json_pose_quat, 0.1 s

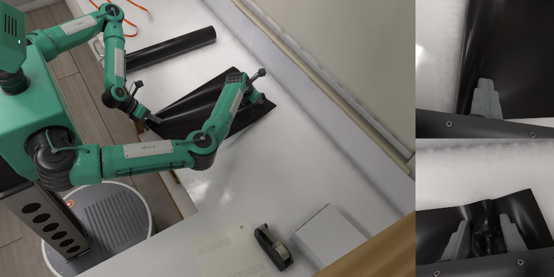R 857 -99 17, 57 9 -82, 15 -99 0, 44. L 439 -3 18, 62 -31 -72, 7 -89 45, 0. Camera 200 -874 1134, 27 51 -82, 87 -49 -1
{"right": {"position": [0.857, -0.099, 0.017], "rotation": [0.023, -0.951, -0.073, -0.300], "gripper": 0.044}, "left": {"position": [0.439, -0.003, 0.018], "rotation": [0.206, 0.921, 0.108, 0.311], "gripper": 0.000}}

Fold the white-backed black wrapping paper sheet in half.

{"right": {"position": [0.857, -0.102, 0.014], "rotation": [0.026, -0.952, -0.072, -0.296], "gripper": 0.071}, "left": {"position": [0.440, -0.003, 0.016], "rotation": [0.204, 0.923, 0.108, 0.308]}}
